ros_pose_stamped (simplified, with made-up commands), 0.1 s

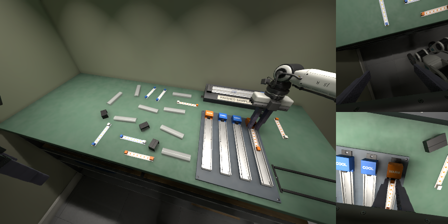R 504 -415 38, -17 5 -98, -25 -97 0, 21. L 265 400 152, 0 0 -100, -34 -94 0, 128. Base. Head 0 46. Camera 151 0 501, 70 0 -72, 0 -100 0
right_pose: {position: {x: 0.5036, y: -0.4154, z: 0.0376}, orientation: {x: -0.988, y: 0.126, z: 0.086, w: 0.013}}
right_gripper: {position: 0.0208}
left_pose: {position: {x: 0.2649, y: 0.4000, z: 0.1518}, orientation: {x: 0.985, y: -0.174, z: -0.001, w: 0.001}}
left_gripper: {position: 0.1280}
base: {forward: 0.0000, left: 0.0000, turn_left: 0.000}
head: {pan: 0.001, tilt: 0.802}

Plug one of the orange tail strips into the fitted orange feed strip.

right_pose: {position: {x: 0.5033, y: -0.4158, z: 0.0376}, orientation: {x: -0.988, y: 0.127, z: 0.083, w: 0.013}}
